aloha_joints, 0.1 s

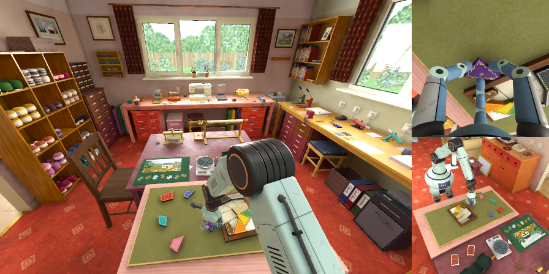R joints -15 43 105 -2 25 68, 486 134 55, 6 2 -100, 63 -78 2, 34, tips 0 -25 147, 22 13 146, -21 12 146. Torso joints 317. Base. Head -6 30. Camera 59 202 794, 86 -9 -50, -10 -99 0
[-0.260, 0.746, 1.830, -0.039, 0.428, 1.188, 0.24, 0.000, -0.025, 0.147, 0.022, 0.013, 0.146, -0.021, 0.012, 0.146, 0.317, 0.000, 0.000, 0.000, -0.102, 0.521]

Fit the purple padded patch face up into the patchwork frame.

[-0.199, 0.670, 1.936, -0.053, 0.301, 1.150, 0.13, 0.000, -0.022, 0.146, 0.019, 0.011, 0.145, -0.016, 0.009, 0.145, 0.317, 0.000, 0.000, 0.000, -0.102, 0.521]
